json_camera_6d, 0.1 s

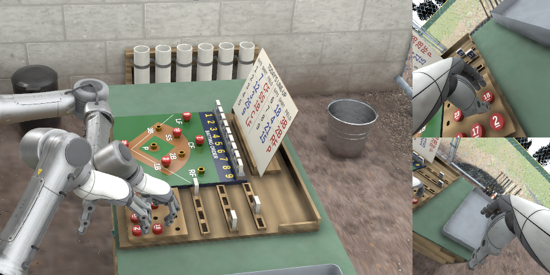R -188 173 1221, -5 82 57, 98 -6 18, 104, tips 9 -10 133, 25 112 135, 7 113 135, -11 113 131. L -130 222 1634, -5 82 57, -98 6 -18, 36, tips 14 -25 134, 26 -76 136, 7 -77 136, -11 -44 71. Base. Camera 2039, 5 -82 -57
{"right": {"position": [-0.188, 0.173, 1.221], "rotation": [-0.181, -0.572, 0.800, 0.982, -0.062, 0.178], "gripper": 0.104, "thumb": [0.009, -0.010, 0.133], "index": [0.025, 0.112, 0.135], "middle": [0.007, 0.113, 0.135], "ring": [-0.011, 0.113, 0.131]}, "left": {"position": [-0.130, 0.222, 1.634], "rotation": [0.187, 0.571, -0.800, -0.981, 0.065, -0.183], "gripper": 0.036, "thumb": [0.014, -0.025, 0.134], "index": [0.026, -0.076, 0.136], "middle": [0.007, -0.077, 0.136], "ring": [-0.011, -0.044, 0.071]}, "base": [0.000, 0.000, 0.000]}

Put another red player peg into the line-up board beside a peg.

{"right": {"position": [-0.188, 0.173, 1.221], "rotation": [-0.181, -0.571, 0.801, 0.982, -0.062, 0.178], "gripper": 0.104, "thumb": [0.009, -0.010, 0.133], "index": [0.025, 0.112, 0.135], "middle": [0.007, 0.113, 0.135], "ring": [-0.011, 0.113, 0.131]}, "left": {"position": [-0.131, 0.225, 1.636], "rotation": [0.187, 0.570, -0.800, -0.981, 0.065, -0.183], "gripper": 0.035, "thumb": [0.014, -0.025, 0.135], "index": [0.026, -0.076, 0.136], "middle": [0.007, -0.077, 0.136], "ring": [-0.011, -0.044, 0.071]}, "base": [0.000, 0.000, 0.000]}
